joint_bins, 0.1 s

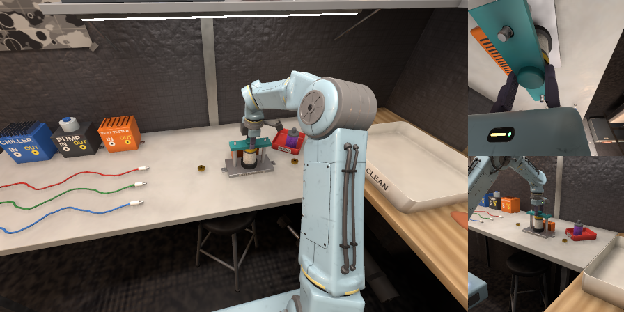R joints 21 33 27 85 -37 77 -102, 608 -30 970, 1 1 -100, -100 1 -1, 43. Torso joints 428. Base. Head -12 40. Camera 23 166 1426, 75 -16 -64, -21 -98 0

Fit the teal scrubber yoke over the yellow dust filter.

128 128 128 128 128 128 128 199 128 128 128 128 128 128
